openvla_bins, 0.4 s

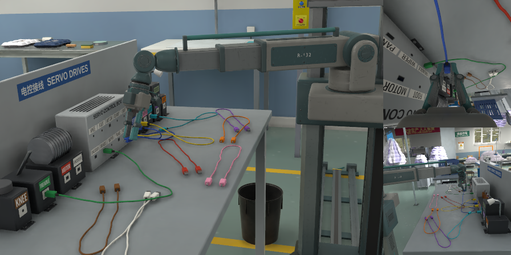R -189 22 1462, -18 98 -1, 81 14 -57, 14. Base. Camera 537, -4 -95 -30

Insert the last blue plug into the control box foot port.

127 123 123 130 181 144 0 128 128 128
